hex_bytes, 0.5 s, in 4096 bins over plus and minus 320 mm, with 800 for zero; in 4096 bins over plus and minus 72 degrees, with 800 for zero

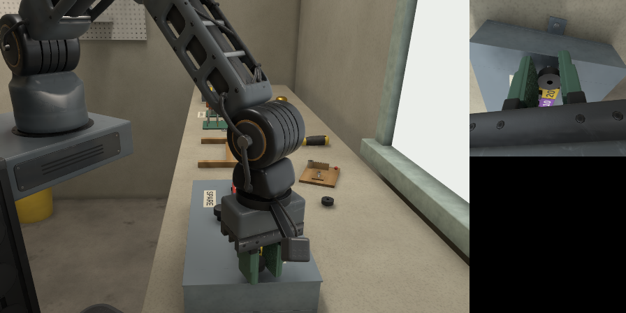R 38 319 409, 0 100 0, -90 0 -44, 26. Base. Camera 404, 0 37 93, 100 -1 0

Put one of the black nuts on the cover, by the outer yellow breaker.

7FE8168247FE7FD9B8FFF800800800
